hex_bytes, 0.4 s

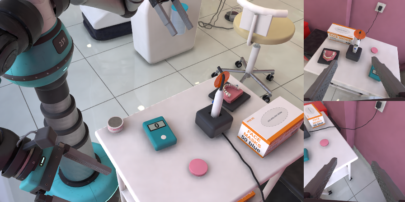R -101 500 248, 75 66 -5, -8 2 -100, 80. L 87 440 735, 51 63 -59, -60 -24 -77, 80. Camera 1531, 0 71 70, 100 0 0

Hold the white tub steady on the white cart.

5BB5549C2A9F8D9661000759AB1B5486768888C000
